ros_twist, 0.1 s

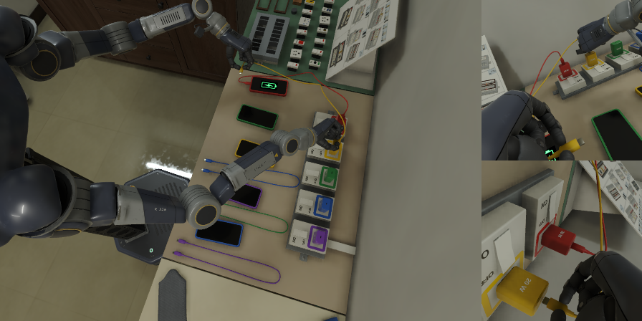R 809 -248 108, 67 -62 -41, 65 76 -9, 2, tips 20 34 107, 19 57 107, 7 46 62, -11 44 55, -22 42 50. L 633 140 142, -4 -42 -91, -73 63 -26, 3, tips 20 -32 108, 19 -54 108, 7 -46 62, -10 -43 56, -22 -42 51. Base. Camera 373 -460 920, 12 34 -93, 90 -42 -4

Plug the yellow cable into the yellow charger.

right_twist: {linear: {x: -0.005, y: -0.001, z: -0.007}, angular: {x: 0.00, y: 0.00, z: 0.00}}
right_gripper: {position: 0.000}
right_thumb: {thumb_x: 0.000, thumb_y: 0.000, thumb_z: 0.000}
right_index: {index_x: 0.000, index_y: 0.000, index_z: 0.000}
right_middle: {middle_x: 0.000, middle_y: 0.000, middle_z: 0.000}
right_ring: {ring_x: 0.000, ring_y: 0.000, ring_z: 0.000}
right_little: {little_x: 0.000, little_y: 0.000, little_z: 0.000}
left_twist: {linear: {x: 0.000, y: 0.000, z: 0.000}, angular: {x: 0.00, y: 0.00, z: 0.00}}
left_gripper: {position: 0.000}
left_thumb: {thumb_x: 0.000, thumb_y: 0.000, thumb_z: 0.000}
left_index: {index_x: 0.000, index_y: 0.000, index_z: 0.000}
left_middle: {middle_x: 0.000, middle_y: 0.000, middle_z: 0.000}
left_ring: {ring_x: 0.000, ring_y: 0.000, ring_z: 0.000}
left_little: {little_x: 0.000, little_y: 0.000, little_z: 0.000}
cmd_vel: {linear: {x: 0.000, y: 0.000}, angular: {z: 0.00}}
